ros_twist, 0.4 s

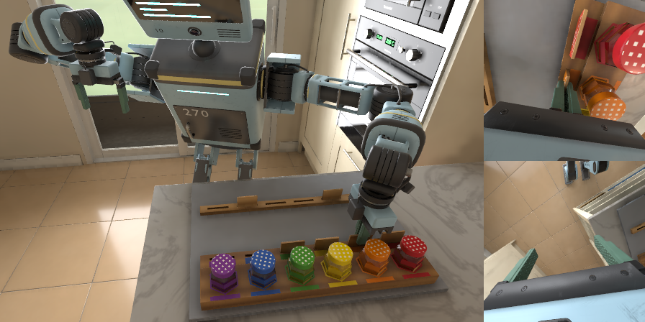R 360 -223 255, 0 0 -100, 0 100 0, 110. L 522 484 59, 0 0 -100, 95 31 0, 4. Base. Camera 1033 298 608, -80 -16 -58, -19 98 0

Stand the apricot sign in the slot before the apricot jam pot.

right_twist: {linear: {x: 0.000, y: 0.000, z: 0.000}, angular: {x: 0.00, y: 0.00, z: 0.00}}
right_gripper: {position: 0.110}
left_twist: {linear: {x: 0.000, y: 0.000, z: -0.002}, angular: {x: 0.00, y: 0.00, z: 0.00}}
left_gripper: {position: 0.018}
cmd_vel: {linear: {x: 0.000, y: 0.000}, angular: {z: 0.000}}
